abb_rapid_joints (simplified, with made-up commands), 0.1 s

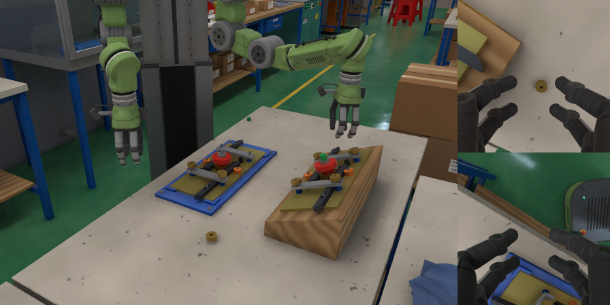R joints -5 -18 71 61 118 151 -51, 478 -162 99, 0 0 -100, -99 11 0, 34, tips 19 -25 147, 18 25 147, -18 26 147, -18 -25 147. L joints 37 -11 77 42 56 -141 10, 430 459 107, 0 -2 -100, -99 14 0, 43, tips 19 32 147, 18 -27 147, -18 -27 147, -18 28 147. Torso joints 708. Base. Camera 1471 -79 598, -88 16 -45, 18 98 0
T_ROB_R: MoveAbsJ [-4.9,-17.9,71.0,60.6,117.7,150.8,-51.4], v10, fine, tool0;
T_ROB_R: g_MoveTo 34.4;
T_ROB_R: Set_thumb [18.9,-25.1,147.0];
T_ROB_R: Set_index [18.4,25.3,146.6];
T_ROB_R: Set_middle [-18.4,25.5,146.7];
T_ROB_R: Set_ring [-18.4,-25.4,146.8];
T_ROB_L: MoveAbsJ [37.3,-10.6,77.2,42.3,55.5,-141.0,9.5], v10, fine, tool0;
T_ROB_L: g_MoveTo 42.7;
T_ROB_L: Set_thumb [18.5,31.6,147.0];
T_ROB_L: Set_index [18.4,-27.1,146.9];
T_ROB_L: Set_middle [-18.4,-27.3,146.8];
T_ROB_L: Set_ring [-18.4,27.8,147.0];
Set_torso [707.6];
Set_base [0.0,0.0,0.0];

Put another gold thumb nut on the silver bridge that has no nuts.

T_ROB_R: MoveAbsJ [-4.9,-17.9,71.0,60.5,117.7,150.8,-51.4], v10, fine, tool0;
T_ROB_R: g_MoveTo 34.8;
T_ROB_R: Set_thumb [18.9,-24.7,146.7];
T_ROB_R: Set_index [18.4,25.4,146.3];
T_ROB_R: Set_middle [-18.4,25.1,146.6];
T_ROB_R: Set_ring [-18.4,-25.6,146.5];
T_ROB_L: MoveAbsJ [41.5,-4.7,67.2,43.6,50.2,-134.5,-1.0], v400, fine, tool0;
T_ROB_L: g_MoveTo 35.1;
T_ROB_L: Set_thumb [18.5,29.2,146.5];
T_ROB_L: Set_index [18.4,-22.5,145.9];
T_ROB_L: Set_middle [-18.4,-22.9,145.9];
T_ROB_L: Set_ring [-18.4,23.1,146.1];
Set_base [0.1,0.0,0.0];
